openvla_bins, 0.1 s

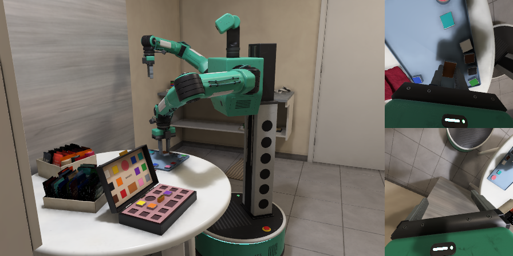R -262 -326 1873, 2 97 25, 24 24 -94, 110. L -141 118 1515, 1 97 25, 83 -15 54, 29. Base. Camera 1258, -1 -97 -25

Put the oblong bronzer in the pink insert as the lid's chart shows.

128 128 128 128 128 128 255 131 127 111 128 134 130 56 128 128 128
